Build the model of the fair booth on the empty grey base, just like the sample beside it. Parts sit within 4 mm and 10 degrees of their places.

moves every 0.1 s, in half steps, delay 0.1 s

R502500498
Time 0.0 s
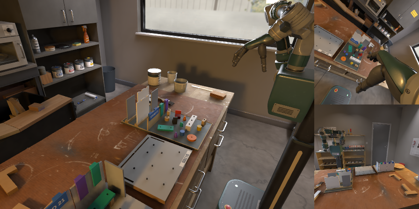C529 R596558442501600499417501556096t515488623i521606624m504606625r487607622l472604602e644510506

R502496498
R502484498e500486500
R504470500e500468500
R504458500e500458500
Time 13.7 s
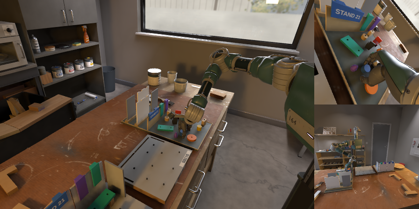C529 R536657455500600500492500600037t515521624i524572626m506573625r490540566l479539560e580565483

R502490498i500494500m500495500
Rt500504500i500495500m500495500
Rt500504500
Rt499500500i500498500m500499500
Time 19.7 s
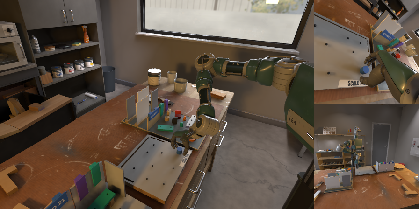C529 R528652417498600501437498578049t515515624i524579625m507579625r490541562l478540556e559568468

Rr500500502l500500502
Rr500500502l500500502
hold
Rr500499501
R502498498r500499501
hold
R502496498
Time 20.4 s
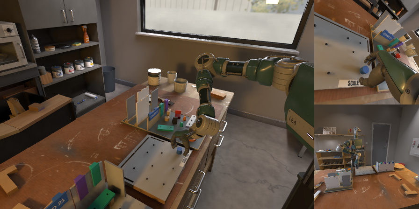C529 R528652417498600501437498578051t515514624i524580626m507580625r490540566l478539559e559568468

R502486498
R502468498
R503458518500506500500e518472519
R506458554500516500500e543468539
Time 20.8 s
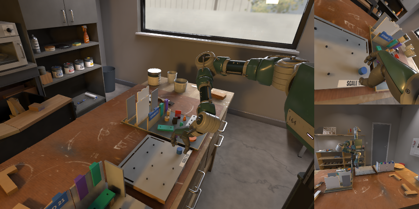C529 R528646418498600501439498579051t515514624i524580626m507580625r490540566l478539559e561564470

R509466584500524500500e566470553
R510478602500530500500e581480556
R510488608500532498500e580482548
R508492608500532500500
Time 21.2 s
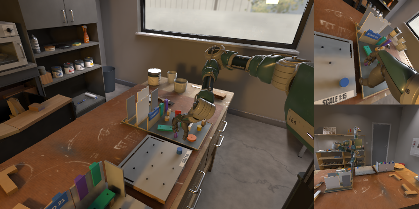C529 R530641439499600501456499590051t515514624i524580626m507580625r490540566l478539559e576559481

R508492606500532500500
R510494606500534500500
R508494608500534500500
R508496608500532500500
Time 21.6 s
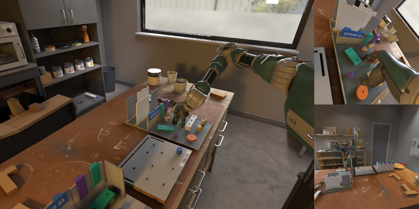C529 R531640463499600500480500598051t515514624i524580626m507580625r490540566l478539559e592558488

R508498608500532500500
R508498608502532500500
R508500606502532500500
R510504600500530500500
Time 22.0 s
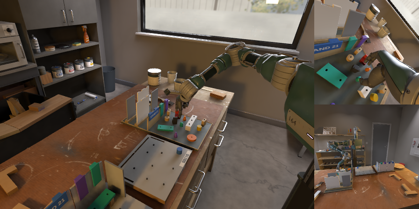C529 R533640486500600500503500600051t515514624i524580626m507580625r490540566l478539559e601557490

R508512580500524500500e506496504
R506518550500516500500e492496499
R504514522502508500500
R502506506
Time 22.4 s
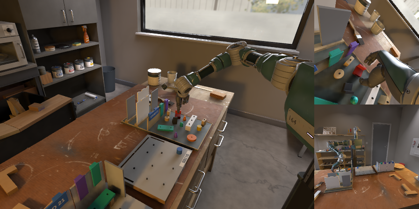C529 R534644499500600500517500599051t515514624i524580626m507580625r490540566l478539559e602557490

hold
R502498498
hold
hold
R502512498
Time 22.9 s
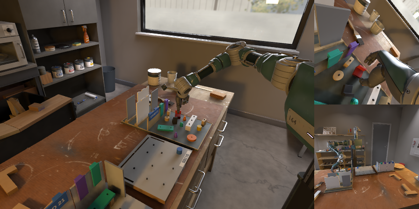C529 R534644499500600500517500599051t515514624i524580626m507580625r490540566l478539559e601557490

R502526498
R502540498
R502544498
R502540498
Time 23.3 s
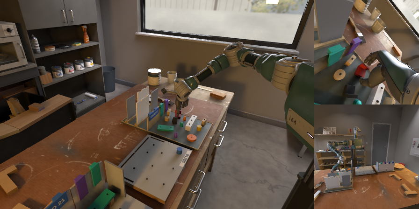C529 R534652499500600500517500599051t515514624i524580626m507580625r490540566l478539559e598558489

R502528498
R502514498
hold
hold
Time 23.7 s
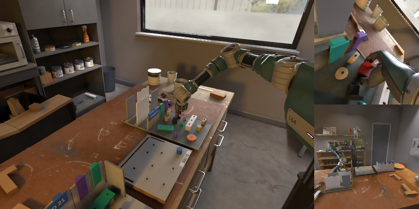C529 R534656499500600500517500599051t515514624i524580626m507580625r490540566l478539559e595559489

hold
Rt500506500i500494500m500495500
Rt500511500i500489500m500489500
Rt500504500i499498500m500499500
Ri500498500m500499500
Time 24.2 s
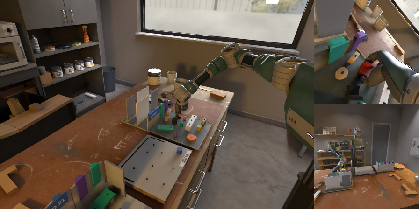C529 R534656499500600500517500599037t515521624i524573626m507572625r490540566l478539559e595559489

Rt500503500i500496500m500496500
Rt500504500m500495500
Rt500504500m500496500
Rt500503499i499497499m500500499
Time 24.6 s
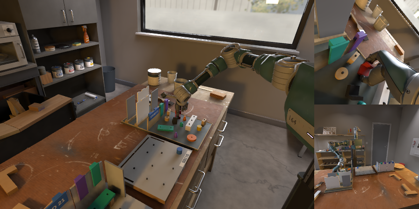C529 R534656499500600500517500599034t515522625i524570626m507571625r490540566l478539559e595559489

Rt501509498i499495499m500497499r500501498l501500498
Rt501514497i499493498m499495498r500500497
Rl501500497
Rt501514497i499491498m500494498r500500497
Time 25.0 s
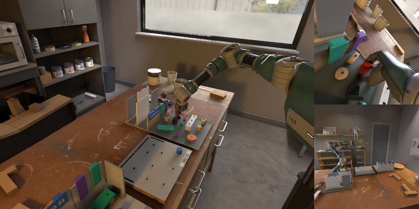C529 R534656499500600500517500599032t515523624i524569625m506570625r490540563l479539557e595559489

Rr500500497l500500498
Ri499492498r500500497l500500498
Rr500500497l500500498
R502488498
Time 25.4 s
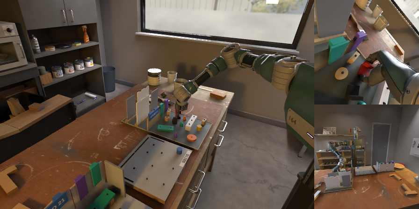C529 R534656499500600500517500599032t515523624i524569625m507570624r491540560l479540554e595559489

R502472496m499494499r500501497l500501498
R497450486500496500500
R488432469498490500500
R476432446500484500500r499501499l500501499
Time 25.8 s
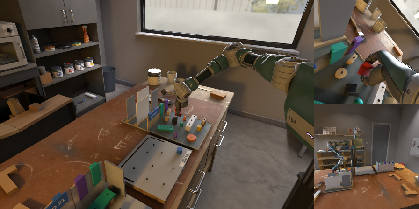C529 R532646496500600500513500599032t515523624i523569625m506570625r491541557l479541552e599557490

R464452423500476500500
R455476407500470500500e455494491
R452492403500468500500r500501499l500501499
R452498403500468502500
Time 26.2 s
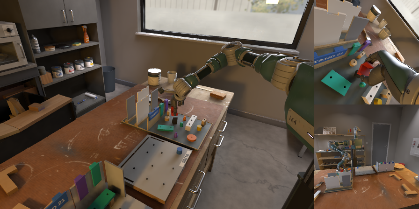C529 R523640478500600500493500600032t515523624i523569625m506570625r490542557l478542552e591556488

R456502401500468500500
R454502401500468500500
R454504403500468502500e433502469
R452504403500470502500e431496465
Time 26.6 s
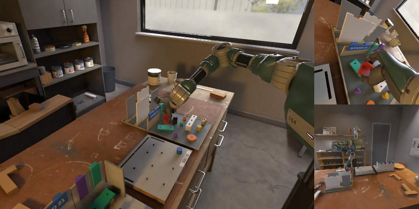C529 R513641458500600500469500595032t515523624i523569625m506570625r490542556l478542551e577557482

R452504403500470500500
R452504405500468500500
R452506405498468500500
R452506403498468502500
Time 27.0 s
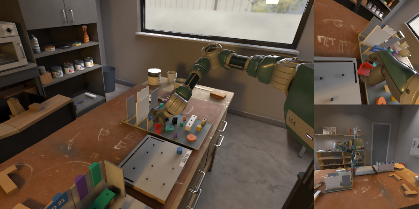C529 R502642437500600500448500585032t515523624i523569625m506570625r490542556l478542551e563558473

R452506403500470502500e442502448
R452506403500470502500
R452504403500468502500
R454506405500468500500
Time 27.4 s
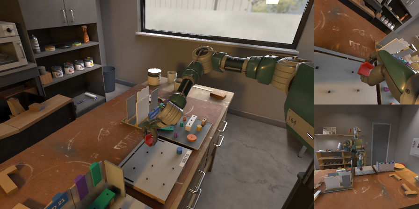C529 R491644417499600500430500571032t515523624i523569625m506569625r490542556l478542551e551560461

R452506405500468500500e455508439
R455508407500470502500e457508435
R457512413500472502500e463510439
R466516430498478502500e474514452
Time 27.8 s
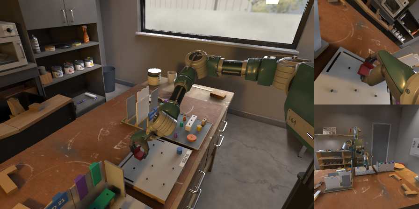C529 R480646397499600500416500554031t515523624i523569625m506569625r490542556l478542551e542562447

R478520456498486502500
R492516479500492500500
hold
hold
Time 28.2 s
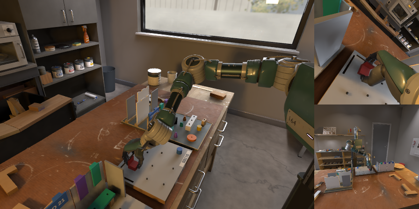C529 R477650391500600499412500547031t515523624i523569625m506569625r490542556l478542551e540564443

hold
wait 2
R500500498502502502500
R502504500506504502500
R502508500506504500500
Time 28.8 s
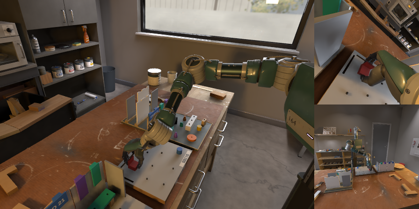C529 R477650391499600500412499548031t515523624i523569625m506569625r490542556l478542551e539564442

R502510498
R502510498502500500500
R504510498
R502508498
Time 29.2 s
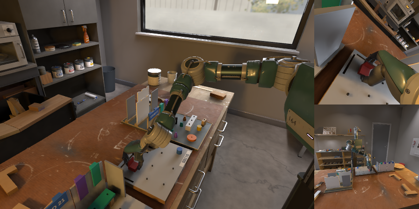C529 R477652391499600503413498549031t515523624i523569625m506569625r490542556l478542551e539565441

hold
hold
hold
Rt500507499i500496499m500497499
Rt500501500i500499500m500499500
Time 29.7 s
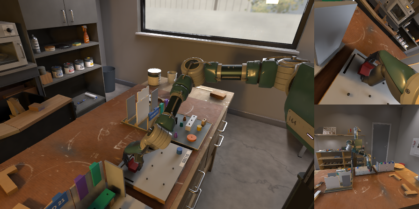C529 R477653391499600503413498549032t515523624i524569625m506570625r490542556l478542551e539566440

Rt500499500i500501500m500501500
Rt500499500i500502500m500502500
Rt500498500i500502500m500503500
Rt500497500i500503500m500503500
Rt500495500i500505500m500505500r500500503l501498502
Rt501497500i500505500r500499503l500499503
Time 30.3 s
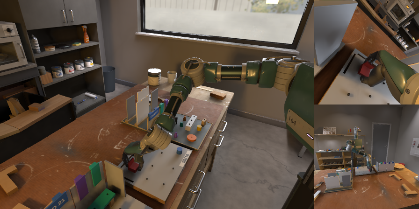C529 R477653391499600503413498549041t514518624i524574625m506574625r490542557l478542551e539566440

Rr500498507l501498505
Rl500499503
R502496500r500500504
Rr500501503l500500502
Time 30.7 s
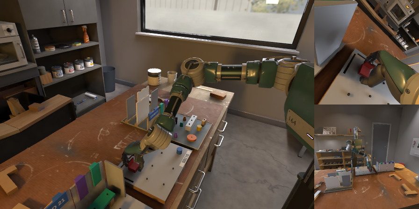C529 R477653391499600503413498549045t515517624i524577625m506577625r490540563l478540556e539566440

Rr500500502
Rr500500502
R502498498l500500502
hold
R502486498
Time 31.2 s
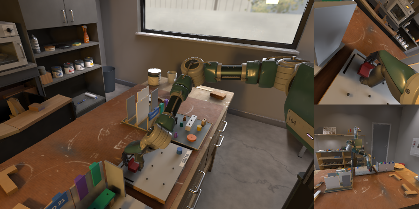C529 R477652391499600503413498549045t515517624i524577625m506577625r490541566l478540559e539566440

R502468498l501499501
R511450507
R522438520e515458539
R539446543e526458556
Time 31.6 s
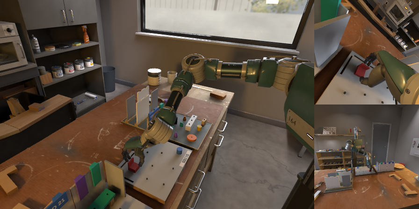C529 R478645392499600503413498549045t515517624i524577625m506577625r490540566l479539560e539563443

R559472566500498498500e544472577
R572496579e557492584
R573504583e563494581
R575506582e570498579
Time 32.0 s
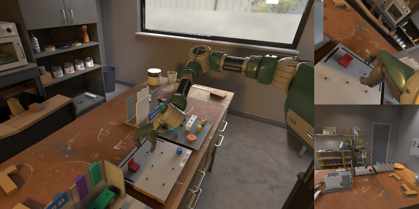C529 R491640407499600503412498548045t515517624i524577625m506577625r490540566l479539560e548557458

R573504581498498500500e580498578
R575506580e588496575
R575506582e596496571
R573504583500498498500
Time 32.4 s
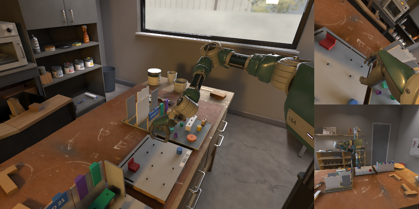C529 R508641428499600502412498547045t515517624i524577625m506577625r490540566l479539560e570556478

R573504581
R573506581e624512550
R573506581498500500500
R573506583
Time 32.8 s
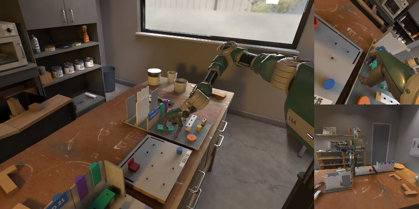C529 R524642446500600501412499547045t515517624i524577625m506577625r490540566l479539560e596557489

R573506583500498500500
R573506581
R573504581500498500500
R570504579
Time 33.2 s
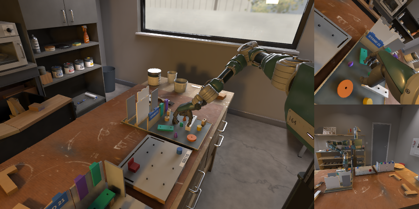C529 R539644464500600501411499545045t515517624i524577625m506577625r490540566l479539560e624556491

R568506577498500500500
R557504562e581490482
R540502545e557494485
R522502524
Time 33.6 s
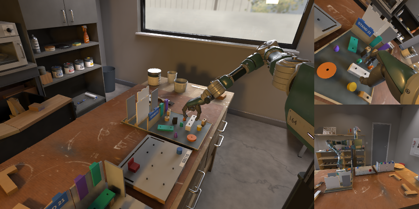C529 R551644478499600500411500545045t515517624i524577625m506577625r490540566l479539560e642554487

R509502509
hold
hold
hold
hold
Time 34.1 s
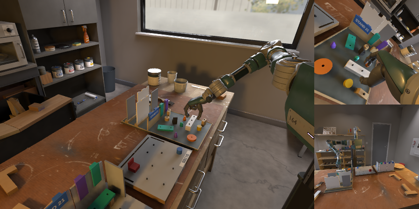C529 R552645479500600500411500545045t515517624i524577625m506577625r490540566l479539560e643554487

R498508500500498498500
R496520504502498498500
R498532502
R500538500
R500534498
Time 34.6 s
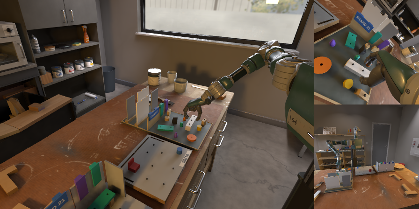C529 R552650480501600500410500545045t515517624i524577625m506577625r490540566l479539560e639555488

R500524498
hold
R502502498
hold
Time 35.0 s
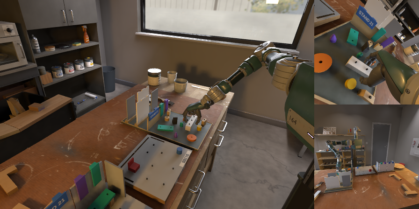C529 R552654480500600501410500545045t515517624i524577625m506577625r490540566l479539560e637556489

R502500498
Rt500503500i500497500m500497500
Rt500508500i500492500m500492500
Rt500502500i500499500m500499500
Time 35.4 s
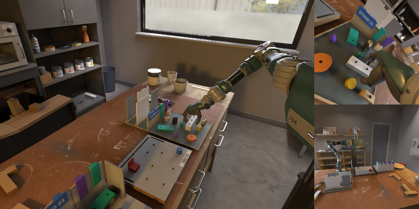C529 R552654480500600501411500545042t515518624i524575625m506575625r490540566l479539560e637556489

Rt500506499i500497499m500498499r500500499l500500499
Rt500503500i500496500m500496500r500499500l500501500
Rm500496500l500501500
Rt500503500i500496500m500496500r500500501l500500501
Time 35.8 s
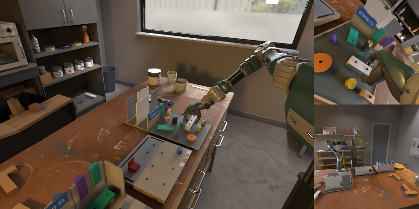C529 R552654480500600501411500545030t515524624i524569625m506569625r490540566l479540559e637556489

Rt500501500i500499500m500499500
Rt500504499i500498499m500498499r500501499l500500499
Rt500510498i499495499m500496499r500500497l500500497
Rt501513497i499493498m500494498l501500497
Rr500500497l501500497
Rt501513497i499493498m500493498r500500497
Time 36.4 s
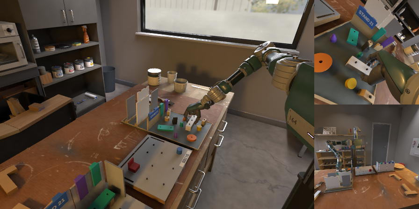C529 R552654480501600501411500545026t515527624i524567625m506568625r490540564l479539557e637556489

Ri499493499r500500497l500500498
Rm500494498r500500497l500500498
R500496496r500500497l500500498
R497484488
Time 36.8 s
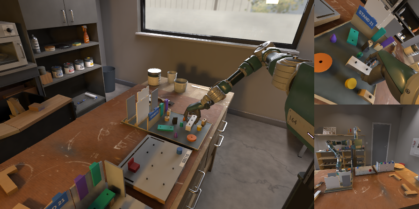C529 R552654480500600501411500545026t515527624i523567625m506567625r491540560l479540554e637556489

R492472477r500501498l500501498
R482468447
R472468422
R463472407r499501499l500501499
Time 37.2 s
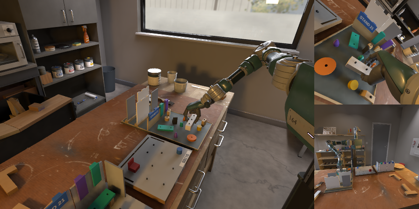C529 R549649473500600500411500545026t515526624i523567625m506567625r491541558l479540552e634556489

R460478399
R462482397500502498500
R462480399r500501499l500501499
R462480399
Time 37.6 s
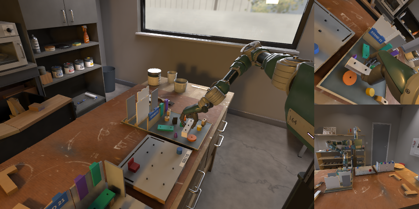C529 R542645454501600500411501545026t515526624i523567625m506567625r490541557l478541552e618557491

R464484397
R464486397
R464490397500502500500
R462492397
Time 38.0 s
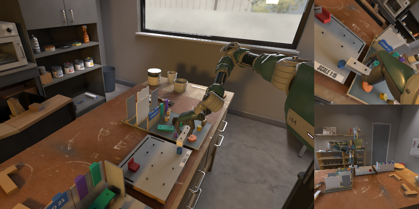C529 R532641430501600500411501546026t515526624i523567625m506567625r490542556l478542551e583559485

R462494397
R462496397
R462498399
R464500399500502500500e411518415
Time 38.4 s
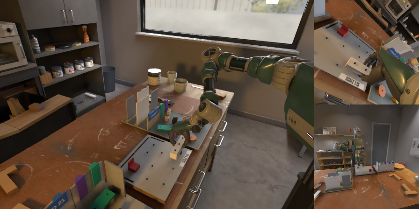C529 R523641408501600500411501546026t515527624i523567625m506567625r490542556l478542551e559564469

R464504399e419514410
R464512404500500502500e433518411
R469524416500500502500
R482530447
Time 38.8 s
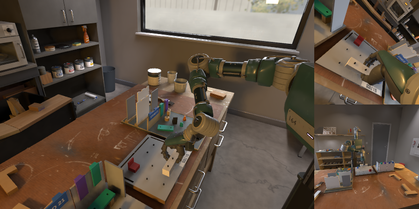C529 R515643387501600501412501547026t515527624i523567625m506567625r490542556l478542551e544568450

R494530476
R502520494
R502506498
hold
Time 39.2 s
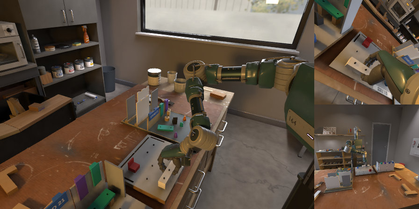C529 R514648382501600501412501547026t515527624i523567625m506567625r490542556l478542551e543571447

hold
hold
R500502500498500500500
R498504502496500500500
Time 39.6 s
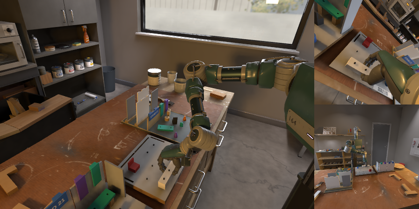C529 R513648382501600500412501547026t515527624i523567625m506567625r490542556l478542551e543571447

R500502502496500500500
hold
hold
hold
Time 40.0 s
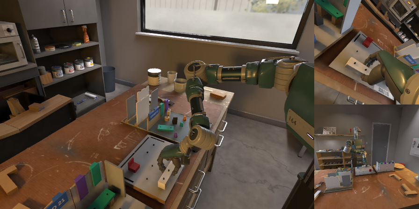C529 R513649382501600498412502547026t515527624i523567625m506567625r490542556l478542551e544572448

hold
R500498500500500502500
R500500500498500506500
R502502500496498506500
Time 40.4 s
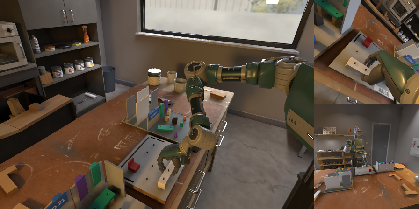C529 R513649382499600498412500547026t515526624i523567625m506567625r490542556l478542551e544572449

R502506500
R500508500
R502498498
R500498500t502514496i500495498m499496499r500501499
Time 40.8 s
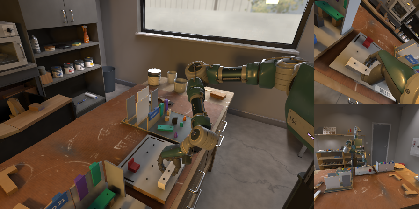C529 R513649383498600496412500547026t515526624i523566625m506566624r490542556l478542551e545572449

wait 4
Rt501513497i500495499m500496499
Rt500506499i500498500m500498500
Rt500499500i500501500m500501500
hold
Rt500499500i500502500m500502500
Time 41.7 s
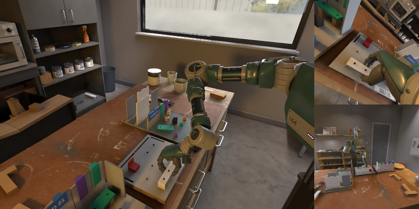C529 R513649383498600496411500546029t516524624i524567625m506567625r490543556l478542551e545572450

Rt500499500i500503500m500503500
Rt500497500i500504500m500504500
Rt500496500i500505500m500505500r500498504l500498503
Rt500496500i500504500m500505500r500499503l501497505
